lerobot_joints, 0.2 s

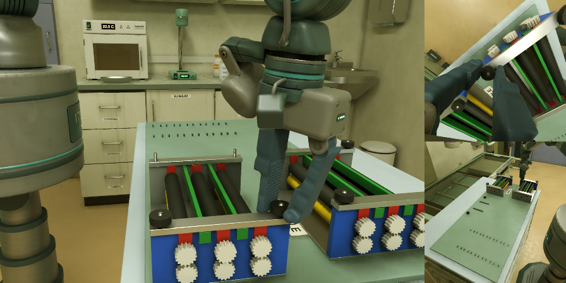R joints 53 68 54 0 64 -86, 460 -564 111, -6 8 -99, -54 84 10, 24. Torso joints 283. Base. Camera 296 -905 296, 24 93 -28, 97 -25 1
{"j1.pos": 52.8, "j2.pos": 67.9, "j3.pos": 53.9, "j4.pos": 0.4, "j5.pos": 63.7, "j6.pos": -85.6, "grip.pos": 27, "t1.pos": 283.1, "forward.pos": 0.0, "left.pos": 0.0, "turn_left.pos": 0.0}

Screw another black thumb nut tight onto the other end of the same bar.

{"j1.pos": 52.7, "j2.pos": 67.7, "j3.pos": 54.3, "j4.pos": 0.5, "j5.pos": 63.3, "j6.pos": -85.4, "grip.pos": 44, "t1.pos": 283.1, "forward.pos": -0.1, "left.pos": 0.2, "turn_left.pos": 0.0}
